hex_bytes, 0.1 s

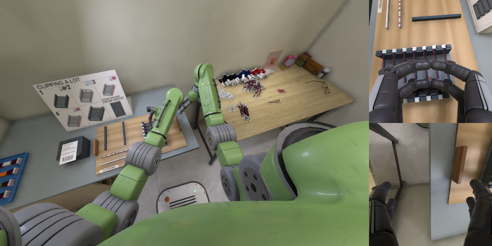R 42 611 489, -20 98 -6, -92 -21 -33, 126, tips 18 -78 144, 18 78 144, -18 79 144, -18 -78 144. L -194 633 385, -60 79 -12, -20 0 98, 0, tips 18 7 130, 18 -6 130, -18 -9 131, -18 8 131. Base. Camera 714, 0 85 53, 100 0 0

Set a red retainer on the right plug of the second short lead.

80A77B7D97EB80582A0078008008008008008008008008008008008007718A479A7E6829805FF5800800800800800800800800800800800800800800800
